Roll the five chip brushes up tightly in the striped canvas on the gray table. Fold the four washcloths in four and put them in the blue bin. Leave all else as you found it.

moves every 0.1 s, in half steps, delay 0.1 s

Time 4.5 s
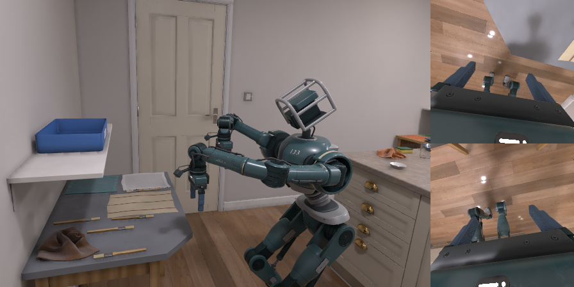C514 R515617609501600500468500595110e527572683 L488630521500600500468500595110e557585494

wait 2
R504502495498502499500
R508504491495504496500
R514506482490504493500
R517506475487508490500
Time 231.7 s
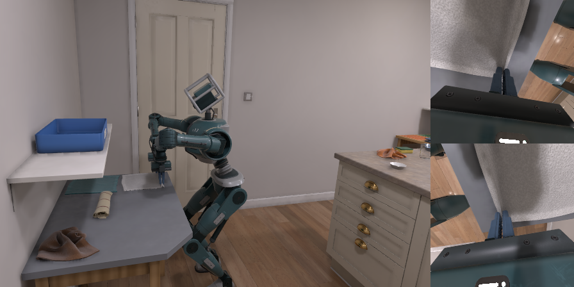C514 R414662699504600501405504469004e397589770 L430661650504600502595496531005e449578584

R498494499501500498500
hold
R500500500 L500500500
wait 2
R489490495502500496500 L489490495500500496500
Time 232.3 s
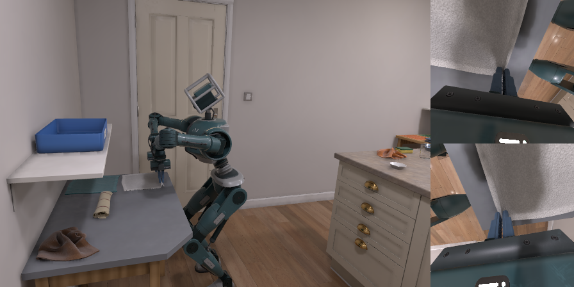C514 R414661698505600501405505469005e397588770 L430659650505600502595495531005e450578583

R475480492502500494500 L475480492501500492500
R467474490503500493500 L470476489503500493500
R469476491503500493500 L472476490503500493500
R470476489501500492500 L472474490501500492500e501488503
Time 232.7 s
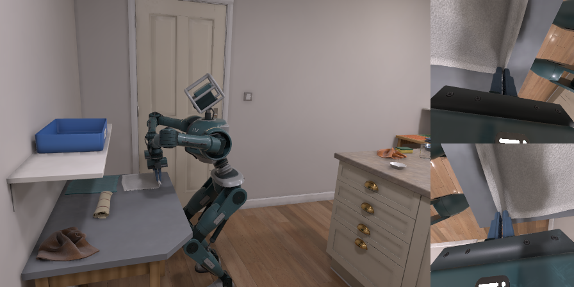C514 R410658697509600503405509469005e397587769 L425656648509600503595491530004e450578583

R468476489501500492500 L469476491501500492500
R460478487504500491500 L463480489503500488500
R452482484505500487500 L456484486504500484500
R451484483504500484500e491496470 L452484484506500485500
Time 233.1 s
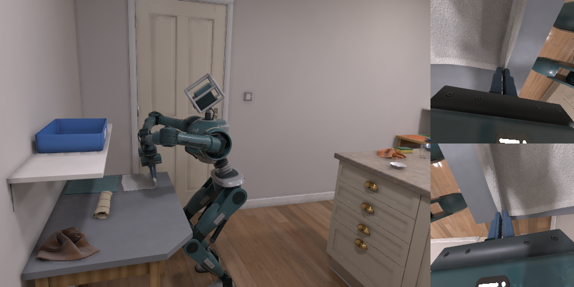C514 R402652695515599505406515470004e396585767 L419651646515599505594484530004e450577584

R452486484504500484500 L454486485506500485500
R454496485505500487500 L458498486504500486500
R458510486505500487500 L462512488503500488500
R462516488503500488500 L463516489503500488500
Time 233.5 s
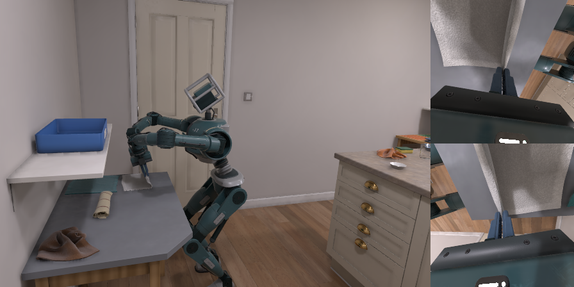C514 R392650691526596508408527471004e394586760 L409648643526596509592472529004e446580587

R462516488503500488500 L463516489503500488500
R462516488505500489500 L463516489503500488500
R462518488505500489500 L464516487505500489500
R466522488504500491500 L470520489504500491500
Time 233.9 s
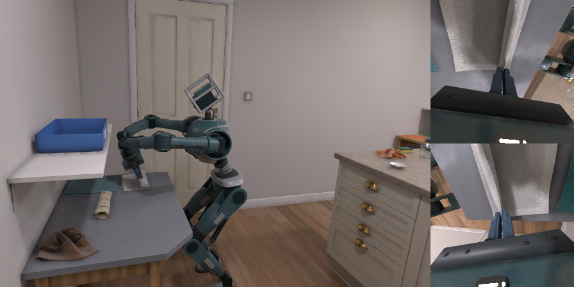C514 R384653689535593511411536472004e392590752 L401652640535593511589464528004e441586592

R470524489503500493500 L473526491501500492500
R473528491502500494500 L475528492501500492500e482520532
R475528492501500494500 L477528492503500493500
R475528492501500492500 L476528494503500493500
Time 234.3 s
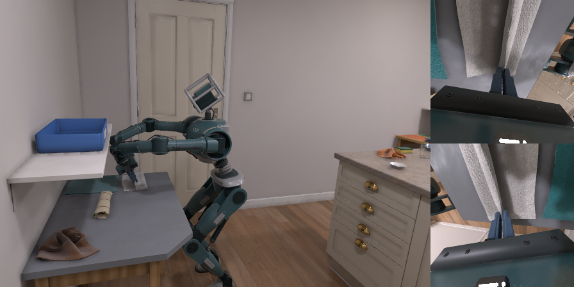C514 R377658686540591513414543472004e391594744 L395657638541590513586457527004e437591599

R475526492503500493500 L479526493502500494500
R484516496 L486516496502500496500
hold
hold
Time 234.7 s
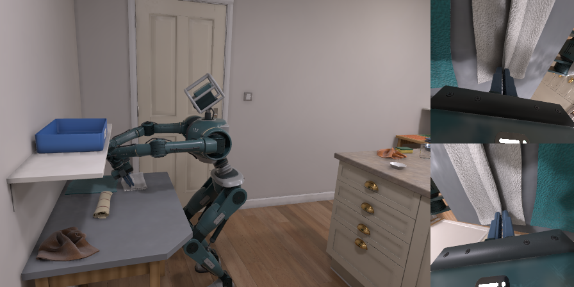C514 R373663685545588515416547473004e391598737 L390662637545588515584453526004e434596605

L500500500
hold
hold
R496500498499500502510 L496500498499500502510
R493498497498500504514 L493498497498500504514
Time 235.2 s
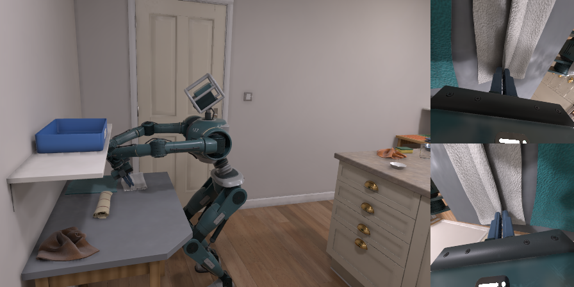C514 R373663685544588514416547473004e391598737 L390662637545588515584453527004e434596605

R491496496498500504500 L490496498498500506500
R493496497498500506509e499488502 L492496499498500506507
R492496499497500507500 L492496499497500507500
R490496498497500512507 L491496496497500512507
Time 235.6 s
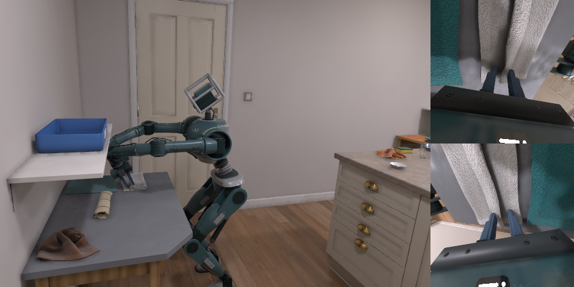C514 R371663684541590513414543472025e391597737 L389661636541590513586457527025e434595605

R491498496496500514500 L489498495496500514500
R489498495495500513500 L489498495496500514500
R483496495494500515500 L484496496494500515500
R479494493495500517504 L479494493495498517504
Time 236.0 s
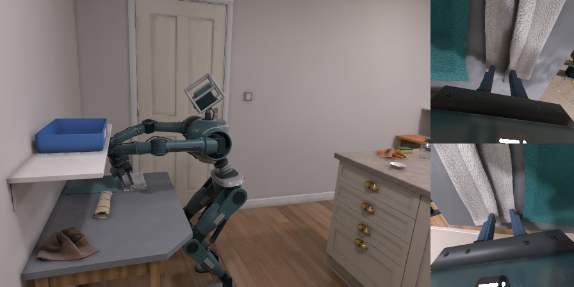C514 R368662684532594510411534471032e391595739 L386660635532594510590466528032e436593602

R477494492494500519500 L475494492495500517500
R477492492494500519500 L477492492495500517500e504476495
R483476495493502521500 L483478495492500523500e512464483
R493460497492500525504 L491462496491500527505
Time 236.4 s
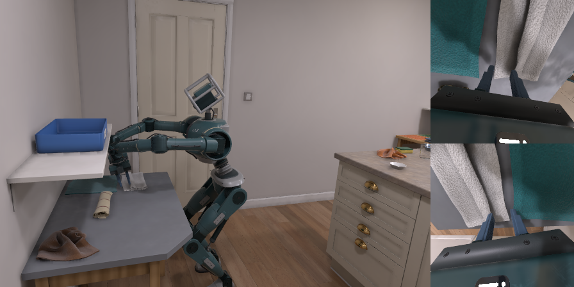C514 R363660682519598506407520470036e391593742 L381659634520598506593480530036e436590600

R498454499491500527500e505460539 L496454498491500527500
R498456499492500525500 L496456498492500525500
R498472499496500516500 L498472499496500516500
hold
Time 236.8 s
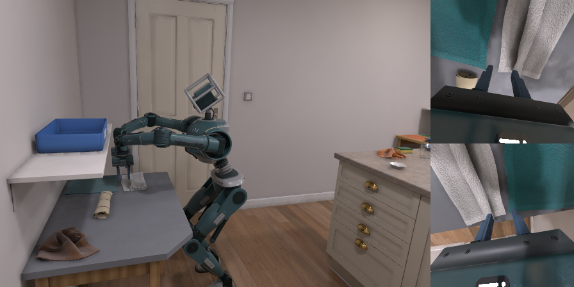C514 R363652682502600501405502469040e392585749 L380651634502600500595498530041e441580595

hold
hold
R518518494500498500515 L510516513500498500514
R534534491500498500530 L521534526500496500529
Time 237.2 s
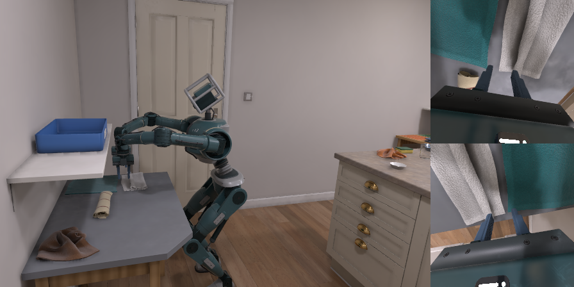C514 R363651682500600500405500469040e393584750 L380649634500600500595500531041e442579594

R542542488500498500500 L525542532
R540540489500498500500 L524540530500498500500
R527534494 L517532520500498500500
R512526498499498497500 L509526508e496504505
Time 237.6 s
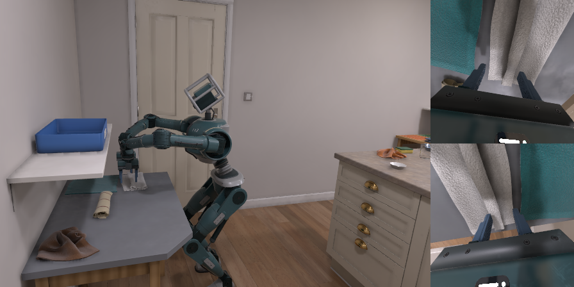C514 R371660679499600500405500467049e392588750 L386658640500600500594500533070e441582594

R504520500 L504522502
R504518502500500500500 L504520502
R502516501 L504516502
R500512500 L500512500
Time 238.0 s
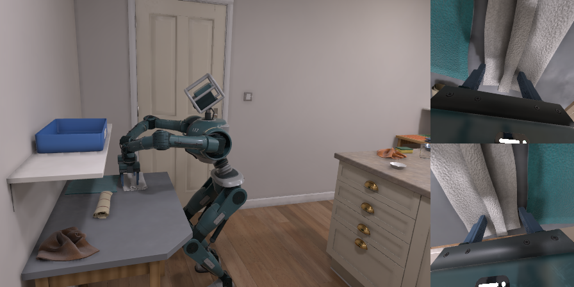C514 R372664679500600500406500467070e392590750 L387663641500600500594500533070e440583595

R500510500 L500510500
R500508500 L500508500
R500506500
L500504500
